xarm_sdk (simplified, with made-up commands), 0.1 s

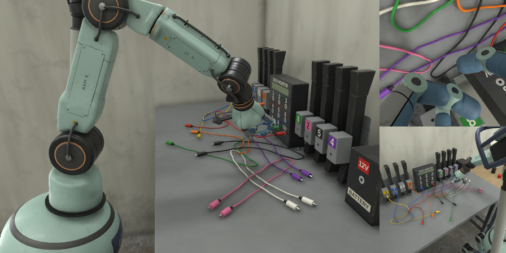R 485 52 91, 36 38 -85, 57 64 52, 35, tips 0 28 103, 21 12 133, -21 12 133. Base. Camera 199 -788 447, 9 94 -33, 99 -12 -6
arm.set_servo_cartesian([485.4, 51.7, 91.4, 148.6, 1.0, 137.7])
arm.set_gripper_position(209)
arm.move_thumb(0.0, 28.2, 102.6)
arm.move_index(20.8, 12.0, 132.7)
arm.move_middle(-20.8, 12.1, 132.6)
base.move(0.0, 0.0, 0.0)

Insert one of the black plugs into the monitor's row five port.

arm.set_servo_cartesian([478.3, 72.5, 89.4, 149.7, 0.8, 153.5])
arm.set_gripper_position(206)
arm.move_thumb(0.0, 27.9, 102.4)
arm.move_index(20.7, 11.9, 132.8)
arm.move_middle(-21.3, 12.8, 132.1)
base.move(0.0, 0.1, 0.0)
